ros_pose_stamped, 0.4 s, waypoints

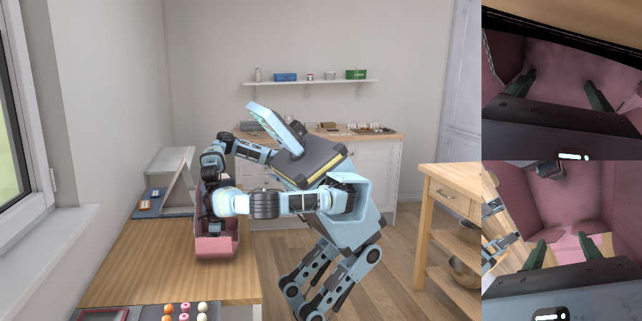R 463 -135 885, -15 5 -99, 95 -29 -16, 62. L 519 13 815, 2 0 -100, -28 -96 0, 95. Base. Camera 821 1338 1567, -29 -92 -27, -95 31 -3
right_pose: {position: {x: 0.4626, y: -0.1350, z: 0.8851}, orientation: {x: -0.800, y: -0.594, z: 0.046, w: 0.065}}
right_gripper: {position: 0.0620}
left_pose: {position: {x: 0.5189, y: 0.0128, z: 0.8148}, orientation: {x: 0.990, y: -0.144, z: 0.008, w: 0.000}}
left_gripper: {position: 0.0946}
base: {forward: 0.0000, left: 0.0000, turn_left: 0.000}

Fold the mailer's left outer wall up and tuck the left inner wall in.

right_pose: {position: {x: 0.4717, y: -0.1359, z: 0.8642}, orientation: {x: -0.802, y: -0.596, z: 0.019, w: 0.027}}
right_gripper: {position: 0.0500}
left_pose: {position: {x: 0.5192, y: 0.0136, z: 0.8009}, orientation: {x: 0.990, y: -0.143, z: 0.006, w: -0.009}}
left_gripper: {position: 0.0958}
